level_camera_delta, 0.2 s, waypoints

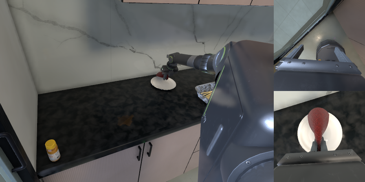R 265 621 1077, -9 94 33, 97 0 26, 7. L -165 758 125, 0 100 0, 34 0 94, 110. Camera 1512, 4 57 82, 100 -8 0

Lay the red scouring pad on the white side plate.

R502521496500500500498 L500500500500500500500
